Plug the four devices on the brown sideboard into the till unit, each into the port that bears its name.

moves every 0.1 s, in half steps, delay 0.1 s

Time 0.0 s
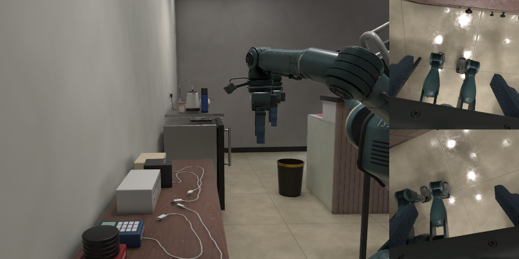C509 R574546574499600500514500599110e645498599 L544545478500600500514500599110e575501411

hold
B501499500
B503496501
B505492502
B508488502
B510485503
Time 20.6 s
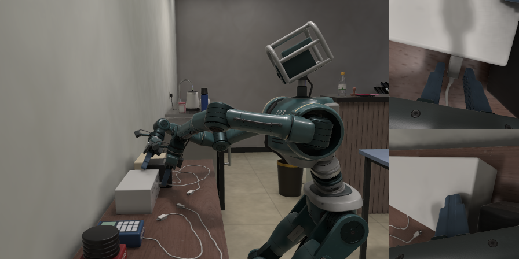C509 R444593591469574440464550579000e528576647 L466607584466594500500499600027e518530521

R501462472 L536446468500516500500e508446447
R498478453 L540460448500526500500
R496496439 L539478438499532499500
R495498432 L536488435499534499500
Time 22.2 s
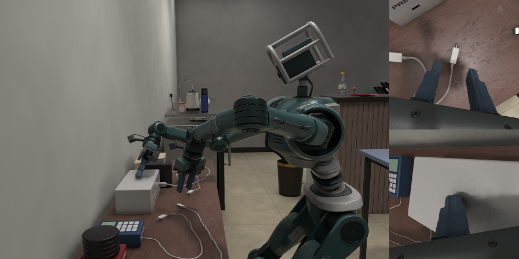C509 R443593560470573439462550578000e523572628 L488601540476594523570500571036e535526465

hold
hold
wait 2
L497500500
hold
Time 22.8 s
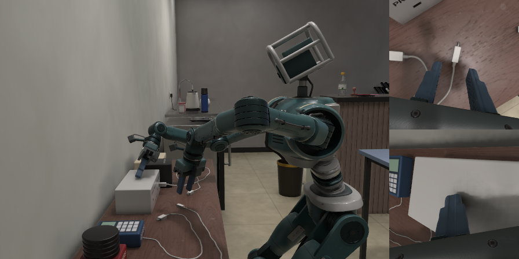C509 R443593560470573438462550578000e524573628 L488602539476594523570500571036e535526464

hold
hold
L496510501500500500488
L493522504
L491540508
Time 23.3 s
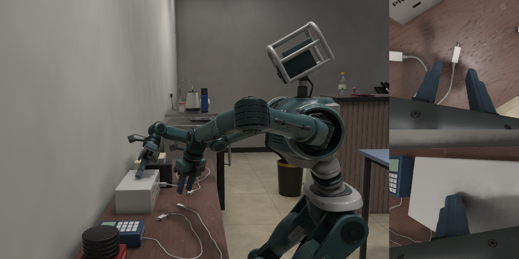C509 R443593560470573438462550578000e524573628 L488603540475594523570501571030e535526465

L489552512501498499500
L488556514
L487552512
L488540508
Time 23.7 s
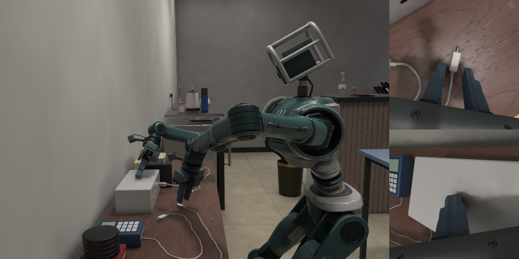C509 R443593560470573438462550578000e524573628 L486614543476594524569500572024e530532469

L493526504
L494516503
L494512503
hold
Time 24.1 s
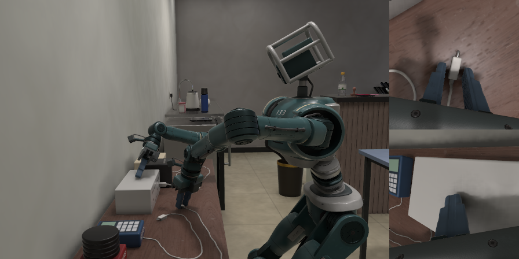C509 R443593560470573438462550578000e524573628 L485618543476594524569500572024e529534470

hold
L497504500500500500476
hold
hold
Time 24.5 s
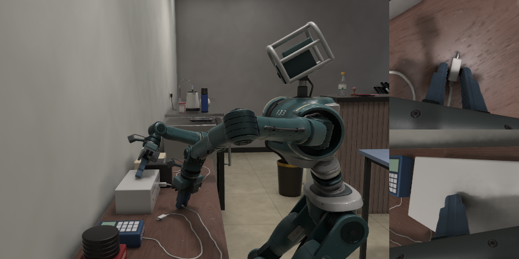C509 R443593560470573438462550578000e524573628 L485618543475594524569500572012e529535470

hold
hold
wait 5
L499496499
L499486499501498499500e503484500
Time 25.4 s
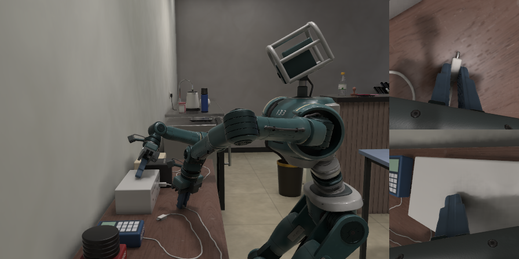C509 R443593560470573438462550578000e523573628 L485618543475594524569500572011e529535470

L497474500501488499500e503476503
L497466503499476499500e501474507
L496464504500468500500
L493466504500466500500
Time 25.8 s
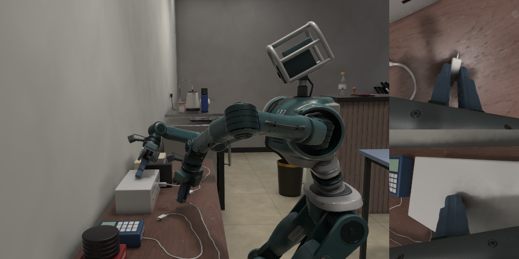C509 R443593560470573438462550578000e524572628 L485610544472594520557500582011e529529471

L490472507500466500500
L488476511500466500500
L484484515500464500500
L478490517501464499500
